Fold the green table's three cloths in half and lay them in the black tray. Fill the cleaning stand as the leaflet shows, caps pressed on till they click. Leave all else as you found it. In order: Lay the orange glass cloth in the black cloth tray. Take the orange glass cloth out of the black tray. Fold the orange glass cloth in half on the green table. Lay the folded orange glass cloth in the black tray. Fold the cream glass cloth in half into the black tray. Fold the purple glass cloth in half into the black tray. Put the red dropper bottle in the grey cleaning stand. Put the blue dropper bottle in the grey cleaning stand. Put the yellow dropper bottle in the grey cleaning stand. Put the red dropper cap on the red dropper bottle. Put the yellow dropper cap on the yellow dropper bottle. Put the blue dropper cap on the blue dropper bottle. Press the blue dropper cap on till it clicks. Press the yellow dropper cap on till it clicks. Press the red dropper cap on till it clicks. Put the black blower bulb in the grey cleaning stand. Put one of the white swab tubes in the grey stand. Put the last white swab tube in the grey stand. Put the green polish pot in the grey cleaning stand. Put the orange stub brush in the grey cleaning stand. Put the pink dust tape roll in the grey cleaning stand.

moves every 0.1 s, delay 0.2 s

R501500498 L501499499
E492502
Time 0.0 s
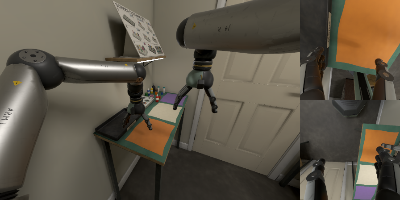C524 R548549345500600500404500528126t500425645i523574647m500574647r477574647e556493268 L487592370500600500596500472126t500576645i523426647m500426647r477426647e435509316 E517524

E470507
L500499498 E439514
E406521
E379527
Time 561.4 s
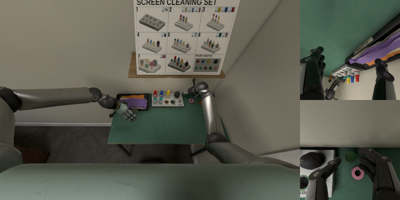C554 R589677396501586551600495507044t500468645i523530647m500530646r477530647e580624277 L467671348539589524447500585126t500575645i523426647m500426647r477426647e385566295 E500554

R500502500
R500504501
R501505501
R502507501
R501508502
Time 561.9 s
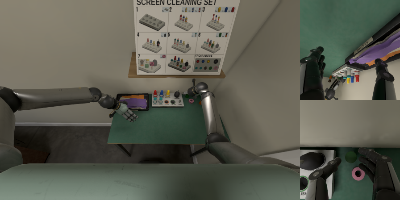C554 R588678396501586551600495507044t500468645i523530647m500530646r477530647e580624277 L467671348539589524447500585126t500575645i523426647m500426647r477426647e385566295 E500554

R500508502
R500506501
R500503500
hold
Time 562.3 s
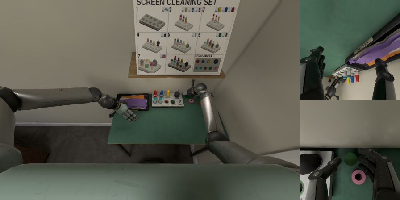C554 R589682398501586551600495507044t500468645i523530647m500530646r477530647e581623279 L467671348539589524447500585126t500575645i523426647m500426647r477426647e385566295 E500554

R500500499
hold
hold
hold
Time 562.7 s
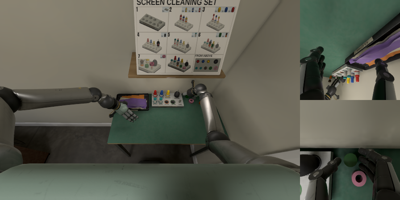C554 R589683398501586551600495507044t500468645i523530647m500530646r477530647e581622279 L467671348539589524447500585126t500575645i523426647m500426647r477426647e385566295 E500554

R500498499t500504500i500496500m500497500r500496500
R500497499t500505500i500494500m500495500r500495500
Rt500505500r500495500
Rt500505500i500495500m500495500r500495500
Ri500498500m500499500r500499500
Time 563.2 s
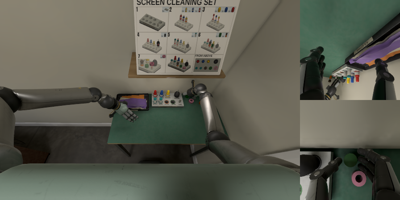C554 R589683398501586551600495507038t500471645i523526647m500527646r477526647e581622279 L467671348539589524447500585126t500575645i523426647m500426647r477426647e385566295 E500554

Rt500508498i500495499m500496499r500496499
Rt500509497i500495498m500496499r500496499
hold
Rm500493499r500497500
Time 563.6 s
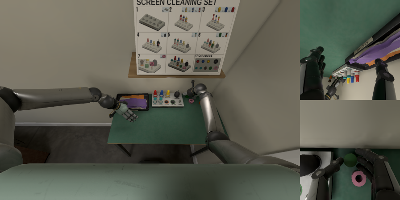C554 R589683398501586551600495507031t500476645i523522647m500525646r477523646e581622279 L467671348539589524447500585126t500575645i523426647m500426647r477426647e385566295 E500554

Rt500504500
Rt500502500i500500501m500493499r500499500
Rm500494499
R500498499t500501500i500501501m500496499r500501500
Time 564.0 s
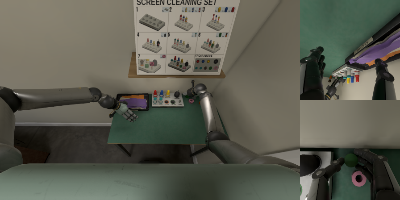C554 R589683398501586551600495507030t500478644i523519645m500526647r477519646e581622279 L467671348539589524447500585126t500575645i523426647m500426647r477426647e385566295 E500554

R500494499t500501500r500502500
R499489498t500499500i500501500m500497499
R499487498i500502500
R499487497r500501501
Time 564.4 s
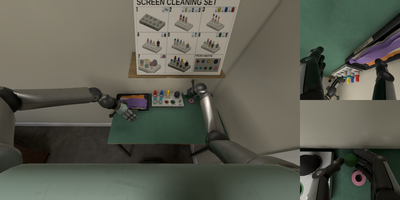C554 R589681398501586551600495507031t500476645i523519646m500525647r477520646e580622279 L467671348539589524447500585126t500575645i523426647m500426647r477426647e385566295 E500554

R498484496
R497480493t500503499i500499500m500497499
R494478489t500504499r500499499
R490478484
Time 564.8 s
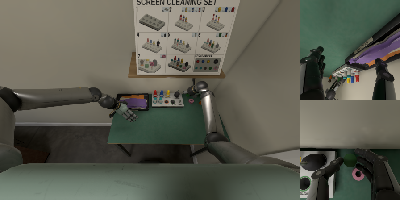C554 R588675397501586551600495507032t500475645i523521646m500525647r477522647e579623278 L467671348539589524447500585126t500575645i523426647m500426647r477426647e385566295 E500554

R485482479
R481487475500501500500
R477492476
R474495479500501500500t500502499e498507483
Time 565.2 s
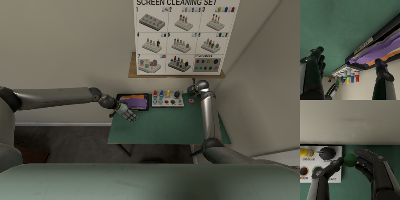C554 R583667389501586551600495507031t500476645i523520646m500525646r477520646e576627272 L467671348539589524447500585126t500575645i523426647m500426647r477426647e385566295 E500554

R472497483500501500500
R471499487500501500500
R468499490m500496500
R469500492500501500500t500504499m500495499
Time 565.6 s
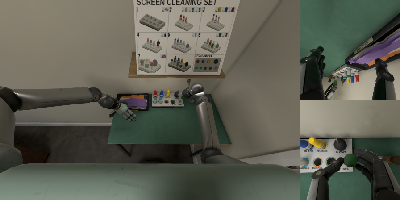C554 R571665381502586551600495505031t500476644i523520646m500525646r477520646e574631263 L467671348539589524447500585126t500575645i523426647m500426647r477426647e385566295 E500554

R471503495i500499500r500499500
R476507497
R483507499
R489506501t500503500m500496499
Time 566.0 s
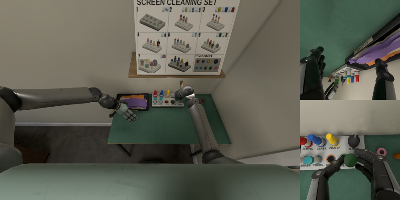C554 R558666378503586551600494504031t500476644i523519646m500525647r477520646e575631261 L467671348539589524447500585126t500575645i523426647m500426647r477426647e385566295 E500554

R494506501t500502500i500501500r500501500
R497506500
R499508499m500497499
R499509499t500501500r500501501
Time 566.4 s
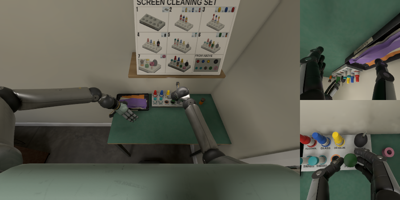C554 R553669379503586551600494504031t500476645i523519646m500525647r477520646e576631262 L467671348539589524447500585126t500575645i523426647m500426647r477426647e385566295 E500554

R499508499
R500505499m500498500
Ri500501500r500501500
hold
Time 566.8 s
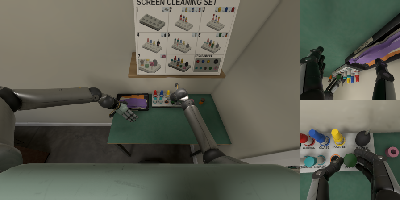C554 R552673379503586551600495504032t500475645i523520646m500524646r477521647e576631262 L467671348539589524447500585126t500575645i523426647m500426647r477426647e385566295 E500554

R500499499t500501500
hold
hold
hold
R501500499
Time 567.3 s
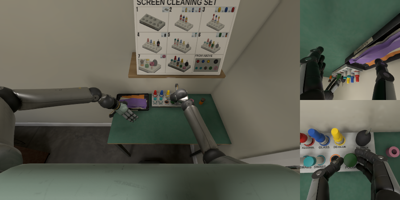C554 R552673379503586551600495504032t500475645i523521646m500525647r477522646e576631262 L467671348539589524447500585126t500575645i523426647m500426647r477426647e385566295 E500554

R502501499
R502501499499500500500
R502501499
hold
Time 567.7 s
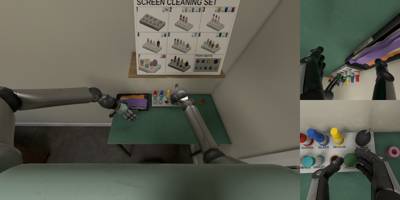C554 R553674379503586551600494504032t500475645i523521646m500525647r477522646e576631262 L467671348539589524447500585126t500575645i523426647m500426647r477426647e385566295 E500554

hold
hold
R501500498
R501501498
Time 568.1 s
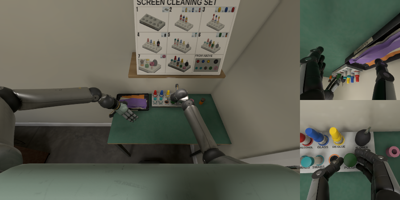C554 R553674379503586550600495504032t500475645i523521646m500525647r477522646e576631262 L467671348539589524447500585126t500575645i523426647m500426647r477426647e385566295 E500554

R501502498
R501503499e505498503
R501504499e505498503
R501504499e501499502
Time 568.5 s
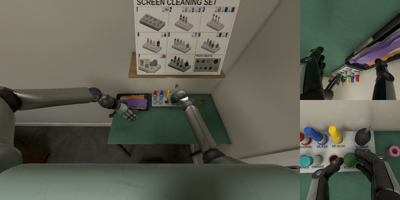C554 R553675379503586550600495504032t500475645i523521646m500525647r477522646e576631262 L467671348539589524447500585126t500575645i523426647m500426647r477426647e385566295 E500554

R500505499e499500502
R500505499e500500502
R500504499e500500502
R500503499e499499502
